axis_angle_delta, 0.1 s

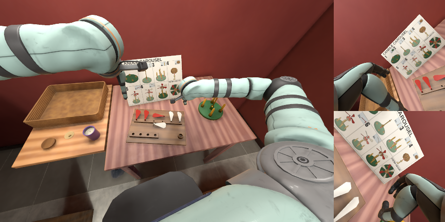R 491 -287 143, -5 -20 -98, 97 -23 0, 11, tips 14 21 91, 15 54 91, 5 37 62. L 468 -2 335, 0 0 -100, -100 0 0, 81, tips 13 10 103, 18 -89 104, 3 -90 105. Camera 130 -30 605, 55 -24 -80, -35 -94 4

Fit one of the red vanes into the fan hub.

right position: 0.6 4.5 -2.6; rotation: -0.50 0.13 -0.86 7.0; gripper: 0.9; thumb: 0.0 0.2 -0.1; index: 0.0 0.0 0.0; middle: 0.0 0.0 0.0
left position: 0.0 0.0 0.0; rotation: -0.25 0.97 0.03 0.1
